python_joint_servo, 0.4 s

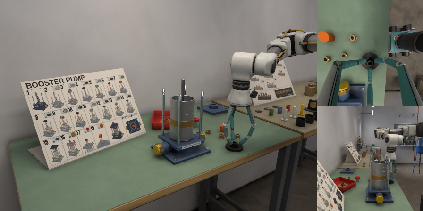R joints 90 24 -102 133 79 -82 -35, 379 32 33, 0 0 -100, -82 57 0, 30, tips 0 -22 199, 19 11 199, -18 10 199. Torso joints 317. Camera -149 811 458, 75 -58 -31, -61 -79 1
arm.servo_j([1.578, 0.418, -1.781, 2.315, 1.374, -1.437, -0.617])
arm.gripper.move(0.030)
arm.move_thumb(0.000, -0.022, 0.199)
arm.move_index(0.019, 0.011, 0.199)
arm.move_middle(-0.018, 0.010, 0.199)
torso.move(0.317)

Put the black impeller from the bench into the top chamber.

arm.servo_j([1.561, 0.418, -1.797, 2.309, 1.346, -1.430, -0.617])
arm.move_thumb(0.000, -0.021, 0.199)
arm.move_index(0.018, 0.011, 0.199)
